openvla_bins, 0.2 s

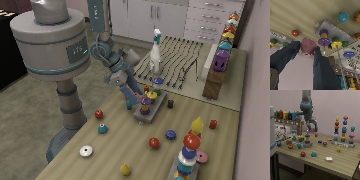R 15 16 869, 55 70 45, 22 -65 73, 45. Base. Camera 731, 0 -78 -62

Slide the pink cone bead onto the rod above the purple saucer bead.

146 103 137 127 125 124 101 128 128 128
